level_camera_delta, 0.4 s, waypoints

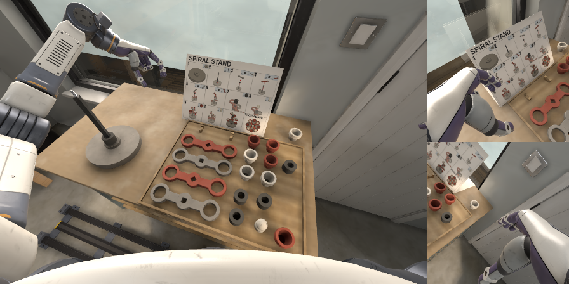R 450 244 179, 0 100 0, 0 0 100, 96, tips 15 -12 123, 21 106 124, 4 106 125, -13 107 122, -28 104 102. L -216 318 541, 34 90 -28, -61 -2 -79, 70, tips 15 -4 125, 24 -89 126, 6 -89 125, -10 -40 66, -21 -39 59. Base. Head 0 52. Camera 594, 0 79 62, 100 0 0

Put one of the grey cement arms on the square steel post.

R500500500500500500500 L593587410501499500501t500500500i500500500l500500500 B500500500
